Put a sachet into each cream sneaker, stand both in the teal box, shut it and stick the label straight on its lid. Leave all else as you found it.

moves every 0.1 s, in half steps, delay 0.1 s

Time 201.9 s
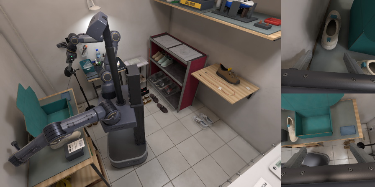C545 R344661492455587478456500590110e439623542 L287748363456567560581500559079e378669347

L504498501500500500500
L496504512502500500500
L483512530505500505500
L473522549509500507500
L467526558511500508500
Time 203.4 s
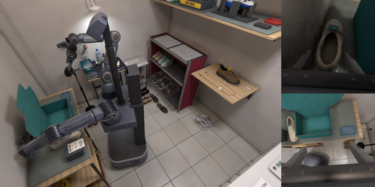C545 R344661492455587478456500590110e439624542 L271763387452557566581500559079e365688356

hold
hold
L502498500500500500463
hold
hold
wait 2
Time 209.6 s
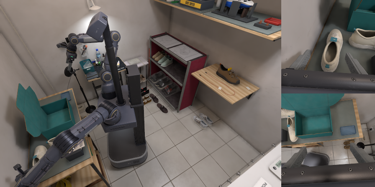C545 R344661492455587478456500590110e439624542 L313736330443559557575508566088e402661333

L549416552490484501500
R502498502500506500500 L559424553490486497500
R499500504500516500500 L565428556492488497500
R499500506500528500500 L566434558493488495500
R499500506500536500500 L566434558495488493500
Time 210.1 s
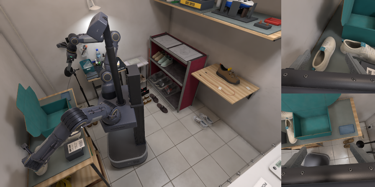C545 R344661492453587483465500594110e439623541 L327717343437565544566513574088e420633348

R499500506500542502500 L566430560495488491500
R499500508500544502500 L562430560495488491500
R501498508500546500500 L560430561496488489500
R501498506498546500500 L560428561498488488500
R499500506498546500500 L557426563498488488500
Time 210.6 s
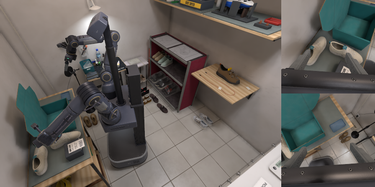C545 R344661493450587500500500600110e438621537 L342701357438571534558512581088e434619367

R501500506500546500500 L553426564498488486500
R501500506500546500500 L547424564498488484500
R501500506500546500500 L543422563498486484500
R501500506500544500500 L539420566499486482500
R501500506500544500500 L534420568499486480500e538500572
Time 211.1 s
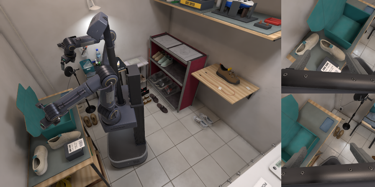C545 R344661495455587520541500591110e431618533 L354681373444579525548507587088e452613392

R501500504500540500500 L527426561501488480500e524502558
R501500504500534500500 L521434552500490484500e514502542
R502500502500522500500 L513454534502492488500
R502498500500510502500 L508478517
hold
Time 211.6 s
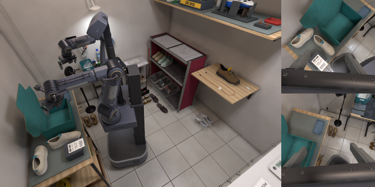C545 R344661496462587533565500576110e421615532 L360666386454587520540500592088e458613406

R502498500500500500500
hold
hold
hold
hold
L498500498
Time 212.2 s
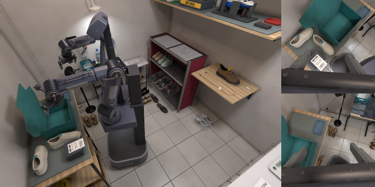C545 R344661496462587533565500576110e421615532 L360666386454587520540500592088e458613406

hold
L500500498
R502500500
L502500500
hold
B500500497
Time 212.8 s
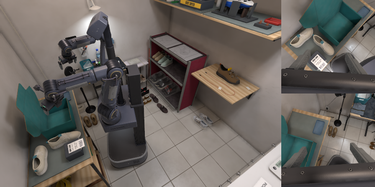C545 R344661496462587533565500576110e421615532 L360666386454586520540500592088e458613406

B499499492
B499498486
B499497480
B498496475
B497495469
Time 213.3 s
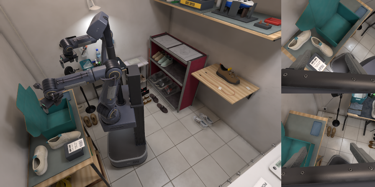C545 R346661501464587534569500573110e424615533 L357666390455586522544500590088e457613406

B497494463
B497494458
B496493452
B496492448
B496491443
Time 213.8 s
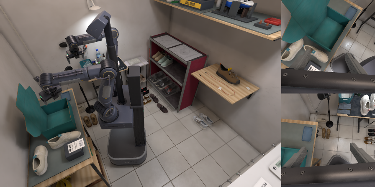C545 R355661518469587539579500562110e436615538 L349666407459587529557500582088e451613407

B495491439
B494491434
B494490429
B494489427
B494489425
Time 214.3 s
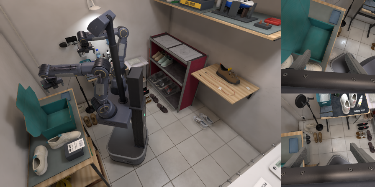C545 R376661544480587546592500539110e462615542 L342666438468587538576500564088e439613412

B493488420
B493488418
B493488417
B493488413
B492487411
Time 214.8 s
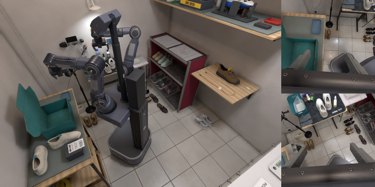C545 R408661565495587550599500510110e489615538 L344666474481587546592500539088e429613421

B492487412
B492487412
B493487410
B493487409
B492487411
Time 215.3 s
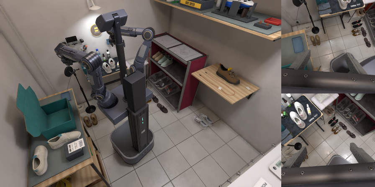C545 R447661577511587549598500478110e516615525 L358666511496587550600500507088e421613433

B492487412
B492487412
B493488415
B493488415
B494489420
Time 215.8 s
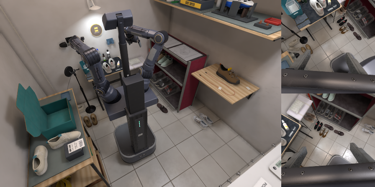C545 R484661576524587544587500451110e533615509 L379666538511587549598500479088e418613444

B493488421
B493489424
B494489428
B495490433
B495491436
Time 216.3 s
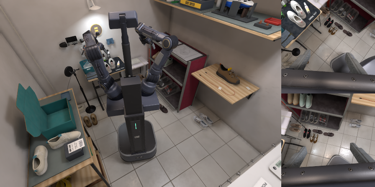C545 R520661564536587535569500428110e548615483 L409666558524587544587500451088e419613459

B495492440
B496492445
B496492451
B496493456
B497494461
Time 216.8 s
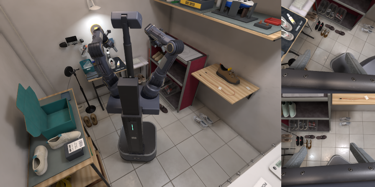C545 R541661551542587527554500416110e553615466 L431666567532587538576500435088e421613467

B497495465
B498496471
B498497477
B499498483
B499498489
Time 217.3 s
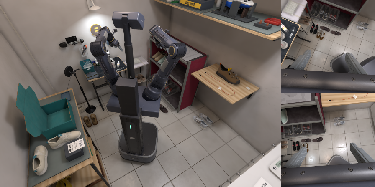C545 R550661543544587523546500411110e554615458 L442666569536587535570500428088e423613470

hold
hold
hold
hold
B501497499
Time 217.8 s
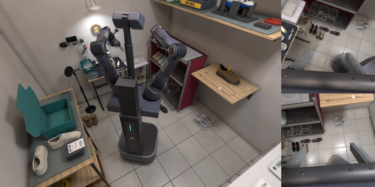C545 R551661542545587522545500411110e554615456 L443666570536586534569500428088e423613471

B503491496
B505483493
B507475489
B509467486
B511461483
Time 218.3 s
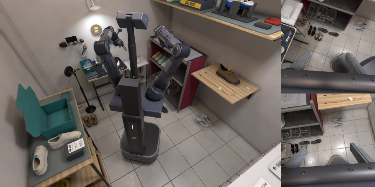C545 R563661540546587521542500409110e564615455 L456666571538586533567500425088e433613473

B513454481
B515448478
B516443476
B517438474
B518434472
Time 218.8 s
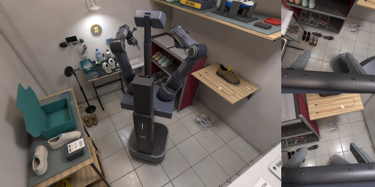C545 R597661535547587517535500406110e591615449 L493666574540586530560500420088e462613478

B519431471
B519431471
B519429470
B519429470
B519428469
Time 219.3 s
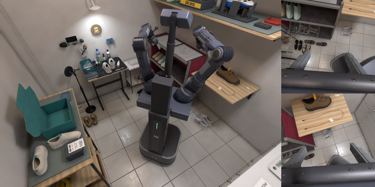C545 R637661524548587513525500403110e619615441 L537666574543586526552500415088e493613481

B519432471
B519431471
B518436473
B517439474
B515446477
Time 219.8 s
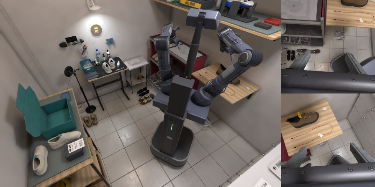C545 R682661507549587507514500401110e658615425 L589666567545587521542500409088e539613480

B513452480
B512458482
B511463484
B508470487
B506478491
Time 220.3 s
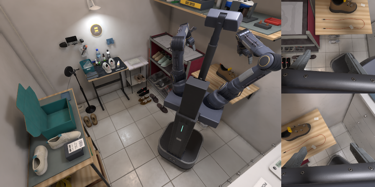C545 R705661496550587504508500400110e674615416 L615666562546587519537500407088e558613478

B504486494
hold
hold
hold
hold
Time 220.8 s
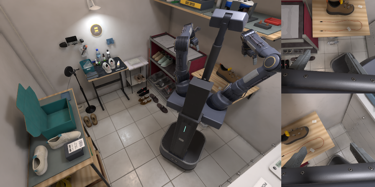C545 R709661493550587503507500400110e680615413 L621666560547587518536500407088e565613477

hold
hold
hold
R514516514498500498460 L521516497497506504466
R530536527497498495460 L543534494497512510500
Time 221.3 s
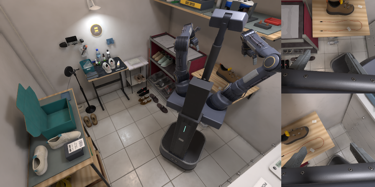C545 R710662494550586503507500400110e681615414 L622667560546587517534500406088e564613479

R551556538497496495460 L566552494496518514500
R563566538498494498500 L576560489496522514500
R572572535504492501460 L584564482497526510500
R573572529507490505473 L582564478499526506500
R573572523509488509500 L579562471504528503500
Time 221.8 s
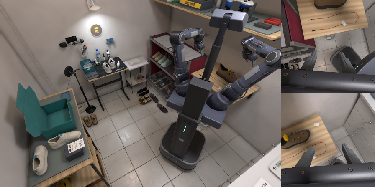C545 R725677503551586505511499401070e687615422 L640681557539592506517499401054e560612498

R574570521510488512500 L579562469508528499500
R576572519510488512500 L580564465510528498500
R574572519510490514500 L578568465512524500500
R571574523508492515500 L576570467511522506500
R571574527506494517500 L575572471509522509500
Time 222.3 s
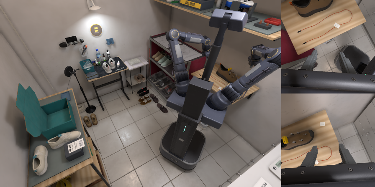C545 R744697509540590516520509402054e695617428 L660698549539592504494507400054e560624536

R568576530502496516500 L573574474508522511500
R564576530499498518500 L570574476508520513500
R560576533497500518500e583558551 L568572478506518515500e614550549
R558576535495500518500 L568572480504516517500
R555576538493502517500 L567576482503516519500
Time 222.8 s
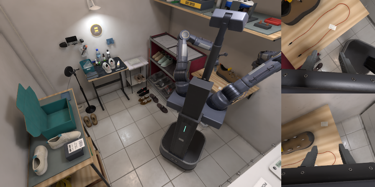C545 R763719518522596516521511403054e719631444 L682720543527596502473510404054e594638556

R553576538491502517500 L567576484503518519500
R551578540491504517500 L565576483501518518500
R548578542489504517500 L563574485501516518500
R548580543487504516500 L565578485501516520500
R545578541488504514500 L561578487499514518500e600582482
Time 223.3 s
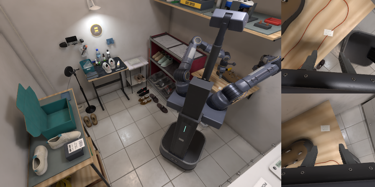C545 R777741529506600506516505401054e734654463 L700741539509600501457505410054e623655556

R534568531490504511500 L546570489500510514500e577574483
R521556521493504507500 L531556493501508510500
R508530511495502503500 L515532496
R501508504
L496498499500500500500
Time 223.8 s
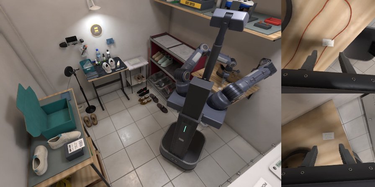C545 R783753534500600500514500401054e737671474 L708753537500600500451500413054e636667553

hold
R498498498
hold
hold
R496496499
R496494499 L496496499
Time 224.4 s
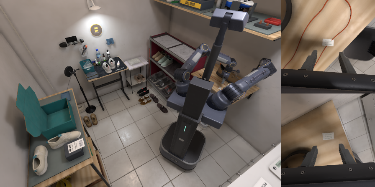C545 R783753534500600500514500401054e737671474 L708753537500600500451500413054e636667553

hold
hold
hold
R496520497 L498520500
R498544498 L500544498
R498564498 L502564498
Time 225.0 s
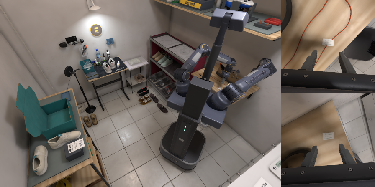C545 R783755534500600500514500401054e737673475 L707755537500600500451500413054e637669553

R500570500500502500500 L502570498
R500564500e505552507 L500564498500498498500
R498552500 L498552500
R498544500 L498546500
R498538500 L498540500
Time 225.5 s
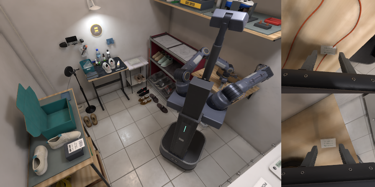C545 R783772534500600500513500401054e738684477 L708772537500600500452500412054e640678552

R496524497 L498524500
hold
hold
R498496500500500498485 L496496499500500500485
hold
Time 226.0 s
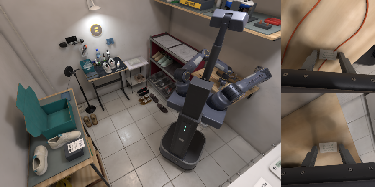C545 R783776534500600500513500401054e738686477 L708776537500600500452500412054e641679552

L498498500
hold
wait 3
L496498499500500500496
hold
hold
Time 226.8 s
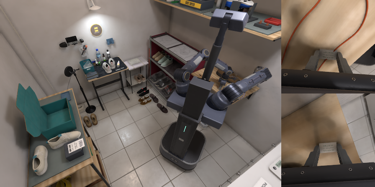C545 R783776534500600500513500401042e738685477 L708776537500600500452500412043e641679552

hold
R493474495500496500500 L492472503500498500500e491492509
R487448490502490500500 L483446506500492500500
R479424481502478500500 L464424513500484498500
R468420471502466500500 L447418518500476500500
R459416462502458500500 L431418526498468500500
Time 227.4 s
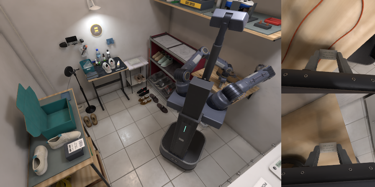C545 R781765531500600501524501403042e739672470 L704765539501600501459501409043e633669556

R454420457504452501500 L423426529498462500500
R448426456504446501500e492430432 L419434530500460500500
R444430455502442500500e488436433 L414436534500460502500
R438432456502440500500e481438437 L412440534498458502500e415446512
R435434458502440498500e476442442 L412444534498458502500e412448505
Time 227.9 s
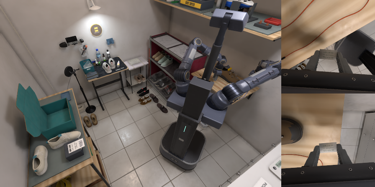C545 R770748521500600504561503421042e737655456 L686748546501600500489501401043e617653560

R433438464502440498500 L412444534500456500500e414448495
R430438467500438498500 L412442534500456500500
R425440475501440496500 L412444532498456500500
R422442482501442496500 L414444532498456502500
R417444488499442496500 L412440534500454502500
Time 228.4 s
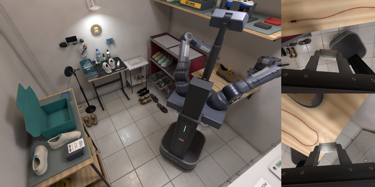C545 R750730512500600506596501470042e726637440 L661732556501600499532499405043e588636556

R418446494497444495500 L414442532500454502500
R415444498497444495500 L412440534500454500500
R415444500499446496500 L414440532500454500500
R418446496499448496500e470476481 L414440532500456502500
R420448492499446496500 L414442532500456502500
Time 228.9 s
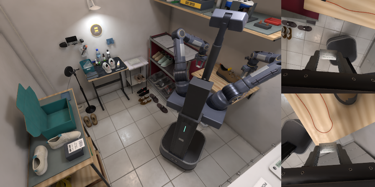C545 R729716511502600505598497520042e716628435 L639716564501600500568499427043e569624541

R433454488498452498500 L425450527502462500500
R447462486500462498500 L442460522502470500500
R469478489500478500500 L468478511500482502500
L487492504
hold
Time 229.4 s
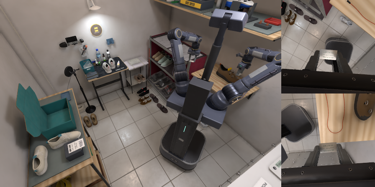C545 R716707508503600505586494550042e710624431 L624707570500600500585500447043e562620531

hold
R498498498
hold
L498500498
L501500496
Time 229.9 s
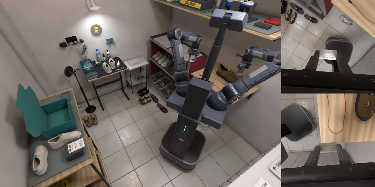C545 R716707509503600505586495551042e710624431 L624707570500600500585500447043e562620531

hold
hold
hold
hold
B500502504
B499504510
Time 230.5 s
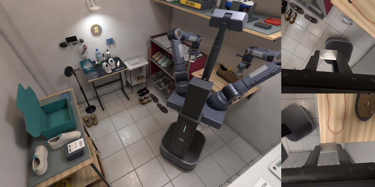C545 R715707509503600505586495551042e710624432 L624707570500600500585500447043e562620531

B498508518
B497511526
B497514533
L496500499 B496517540
B495520546
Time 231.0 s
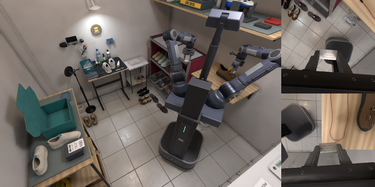C545 R704707521502600505580495560042e706624443 L607707572500600500590500456043e549620527

B495523553
B494525559
B493528565
B492529569
B492531573
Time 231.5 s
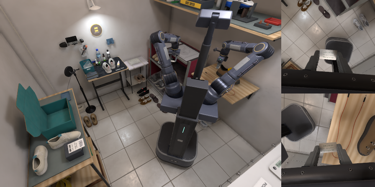C545 R674707543501600505565495575042e693624468 L568707572500600500597500476043e521620516

L500498498502500500500 B491533579
B490534580
B490536585
B490536585
B490537587
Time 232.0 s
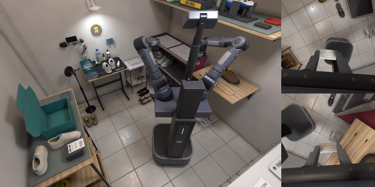C545 R632707560500600505543495590042e674624490 L522707560500600500600500503043e495620496

B489537588
B489537589
B489536587
B490536586
B491535583
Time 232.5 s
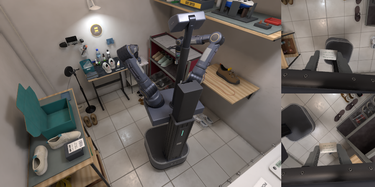C545 R579707565498600505513495599042e640624512 L475707531500600500594500534043e469620461

B491534580
B491532576
B492531572
B492529568
B493527563
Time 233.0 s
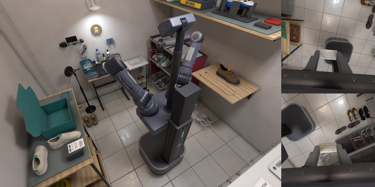C545 R533707556497600504485495599042e606624521 L442707494500600500581500559043e455620425

B494524558
B495522552
B495519544
B496516537
B497513530
